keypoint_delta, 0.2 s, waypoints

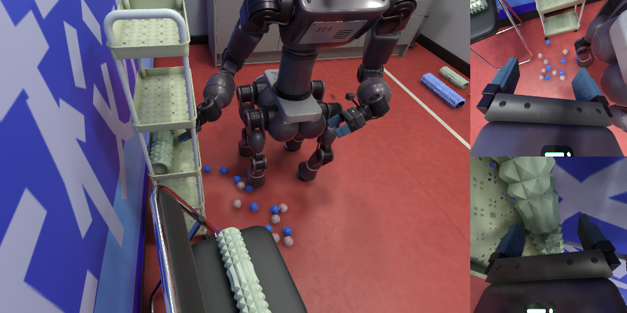R -224 723 824, -87 46 -16, -47 -88 -4, 94. L 427 695 831, -82 55 -14, 5 32 95, 94. Camera 1349, 2 73 69, 100 -3 0

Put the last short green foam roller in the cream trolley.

R541491489501501499500502497 L500501500499498499500498500
